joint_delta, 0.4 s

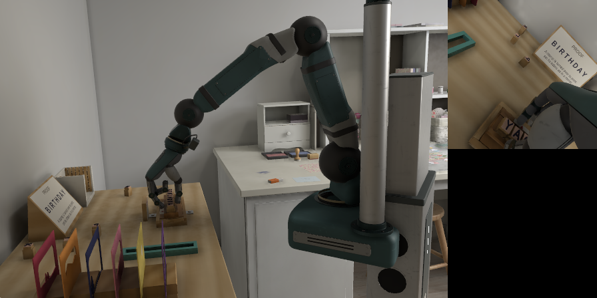R joints -36 9 117 29 -3, 427 286 874, -15 -15 -98, 76 61 -21, 15, tips 15 25 124, 16 68 125, 7 43 70. Torso joints 468. Base. Camera -243 1054 1204, 53 -83 -19, -85 -53 -4

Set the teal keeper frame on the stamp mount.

R418446523462372514t500487500i499513500m500500504 B500500500
